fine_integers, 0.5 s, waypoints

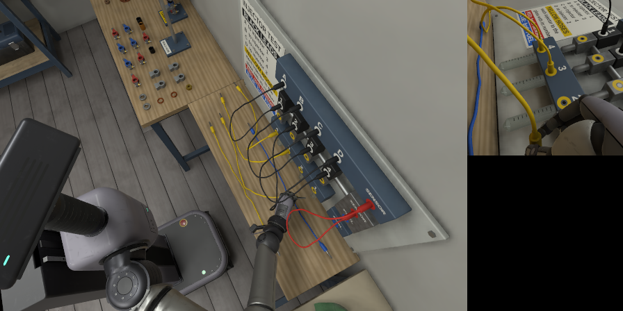R 551 -112 890, 65 14 -74, 48 69 54, 3, tips 12 28 104, 13 50 106, 6 38 53, -8 36 48. Base. Camera 342 -254 1819, 10 38 -92, 89 -44 -8
55095,-11239,88951,9035,23090,5180,278,1228,2841,10427,1314,4986,10551,576,3771,5334,-819,3587,4759,0,0,0

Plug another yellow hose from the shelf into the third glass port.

53462,-7190,92945,5338,23062,9053,0,1328,3541,10228,1407,4196,10356,574,3777,5332,-818,3587,4811,4,-3,0
